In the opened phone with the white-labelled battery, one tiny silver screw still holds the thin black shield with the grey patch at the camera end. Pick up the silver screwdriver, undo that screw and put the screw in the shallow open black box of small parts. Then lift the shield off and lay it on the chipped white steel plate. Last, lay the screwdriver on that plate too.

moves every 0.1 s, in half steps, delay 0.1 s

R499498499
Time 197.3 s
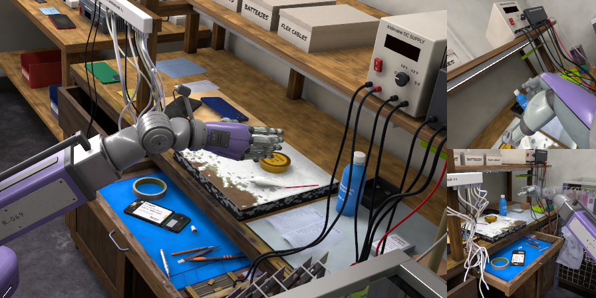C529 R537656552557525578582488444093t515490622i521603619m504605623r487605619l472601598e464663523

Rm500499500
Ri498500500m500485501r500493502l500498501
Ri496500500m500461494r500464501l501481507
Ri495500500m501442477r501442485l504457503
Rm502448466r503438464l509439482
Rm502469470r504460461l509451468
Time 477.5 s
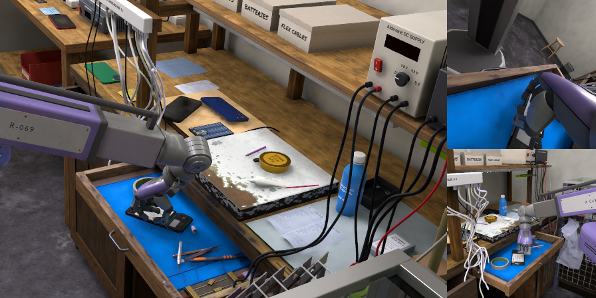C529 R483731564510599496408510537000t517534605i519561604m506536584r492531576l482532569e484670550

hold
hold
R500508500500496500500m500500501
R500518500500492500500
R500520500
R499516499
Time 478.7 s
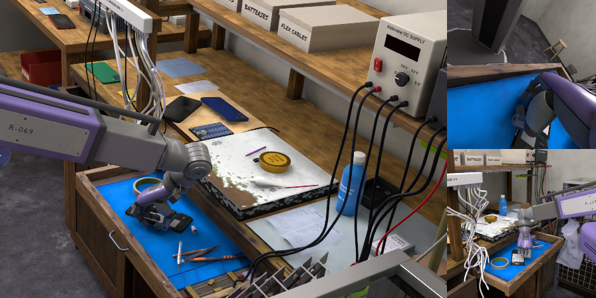C529 R484735564510599496406510534001t517533604i519562604m506536587r492532578l482532570e484674550

R499508499
R499508499
R500508497i499502502
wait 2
Rt500502500i499501503
Rt500505500i500498502
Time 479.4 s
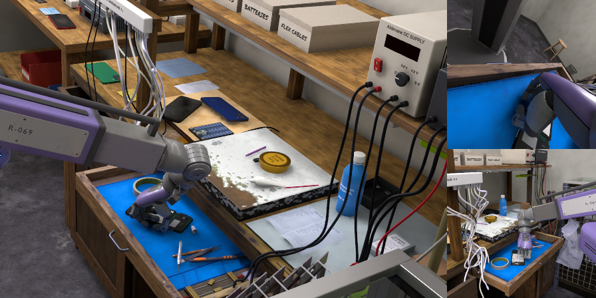C529 R483736564509599496406510534000t517533604i519560602m506536587r492532578l482532570e484675551

hold
Rt500505499i500497501
Ri500497501
Rt500502500i500497501
Ri500497501
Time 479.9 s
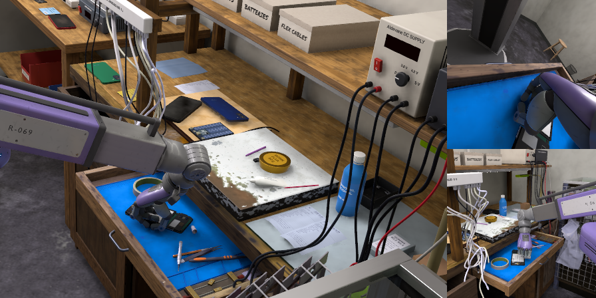C529 R483736564509599496407510534000t517540604i519557602m506536587r492532578l482532570e484675551

Rt500502500i500497500
Ri500497500
Rt500502501
hold
Rt501499500
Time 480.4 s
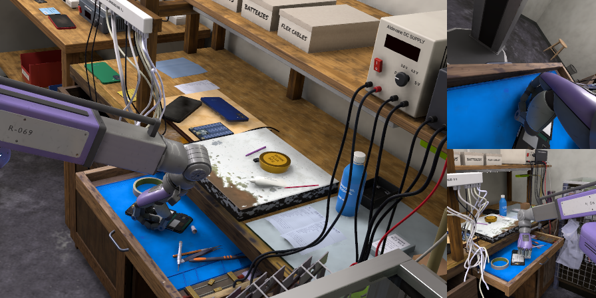C529 R484737564510599496407510534000t517541603i520553602m506536587r492532578l482532570e484675550

Rt501501499i501497499m500499497r500499497l501499498
Rm500498496r500499496l502499496
Rt501503499m500498496r500499496
Ri500497499m500498496r500499496l502499496
Rm500498496r500499496l501499496
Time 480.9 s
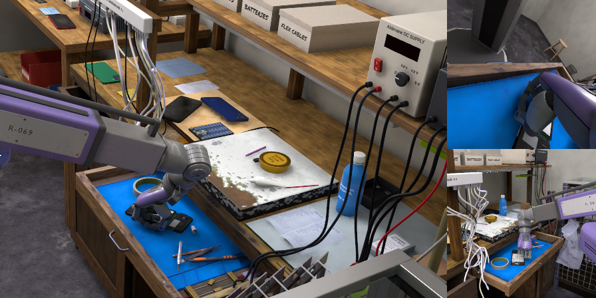C529 R484737564510599496407510534000t518541602i521553602m506534583r492531574l483531566e484675551

Rm500499496r500499496
Rm501499496r500499496l501500497
Rm501499496r500499496l501500497
R500502500t500502500i500498499m500499496r500499496
R500498500t500501500m500500497r499500497l500501500
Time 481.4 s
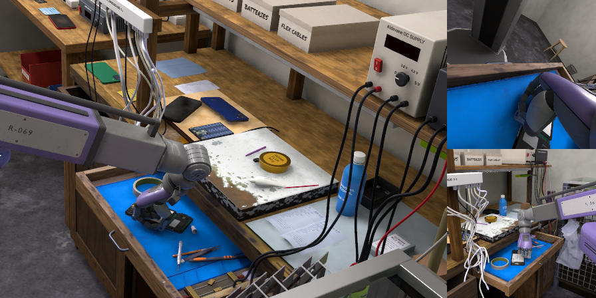C529 R484737564510599496406510534000t517541603i520552602m507532577r492529569l483530561e484675550

R500494500i500499499m500501500r499501499
R499488499m500501502r499501500l500501503
R499484499m500501503r500501501
R499482499i500499500m500501503r500500501l501500503
R499478499r500500501l501500503
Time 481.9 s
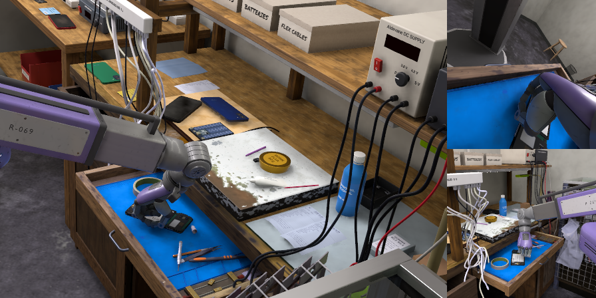C529 R484734564510599496407510534000t517541603i520552601m507533577r492530569l483531562e484673550

R499474499m500501502r500500501
R500472497r500500501l500500503
R501468499m499500502
R500472500
R499484499
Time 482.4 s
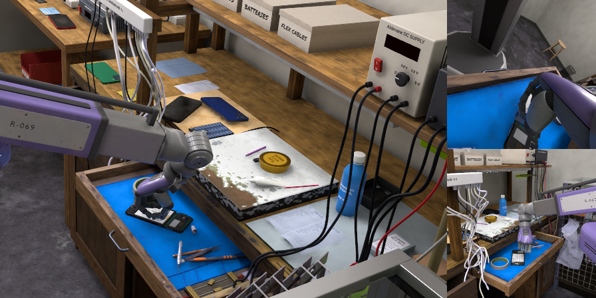C529 R484728564510599496407510534000t517541603i520552602m507534580r492530572l482531564e484668550

Rl501501501
hold
Rr499500500
hold
hold
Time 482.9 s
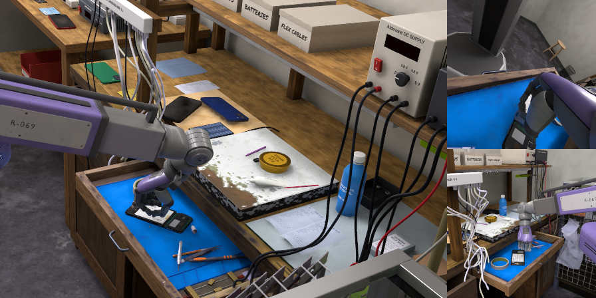C529 R484727564510599496406510534000t517541603i520552602m506534580r492530573l483531565e484666550

Rr500500499
hold
hold
hold
hold
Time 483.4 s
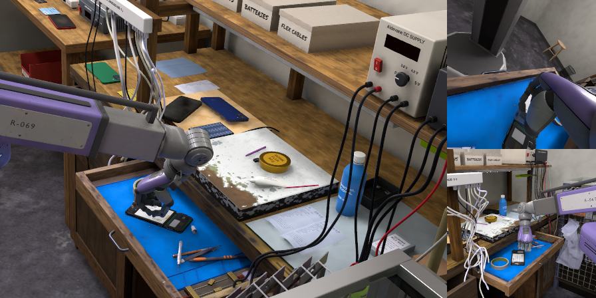C529 R484727564510599496406510534000t517541603i520552602m506534580r492530573l482531565e484666550

hold
R499510501500496500500t500501500l501500501
R497522503500492503500t501499500i500501500m500501502r500500501l500500502
R496528504501490504500t500495502i499506502m500501503r500501503
R494528503503490506500t500493500i498509502m500501505l500501504
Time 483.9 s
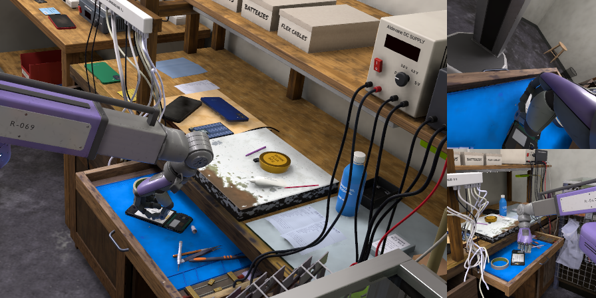C529 R483730564509600497405509531000t518540604i520553602m506534581r492530574l482531566e484668551

R494526503503488506500t500494500i499509502m500501503r500501503l500501502
R496526504501490504500i499505501m500501503l500501502
R497516503m500501502r500500502l500501502
R497506500500498500500l500501503
R499498499l500500502
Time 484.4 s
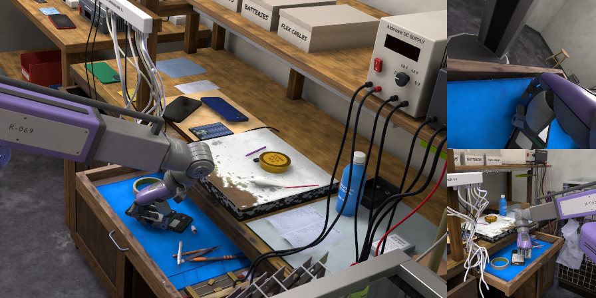C529 R482736565506600498403506524001t518533604i518562604m506536586r492531578l482532569e486675553

hold
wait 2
R499502499
R500504500
R500508500
R500510500i500501501
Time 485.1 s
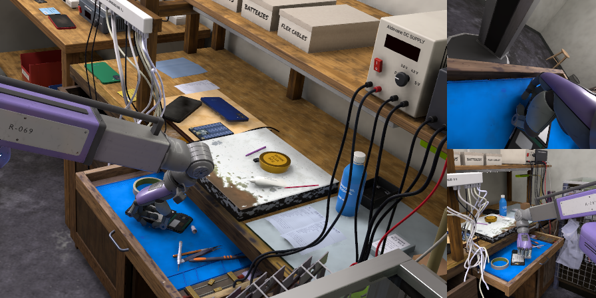C529 R482736565506600498403506524001t518533604i518562604m506536587r492531579l482532571e486675554

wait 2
Ri499502503
Ri499503503
Ri499503504
Rt499501501i499501503
Rt499505500i500497501
hold
Rt500505500i500497501
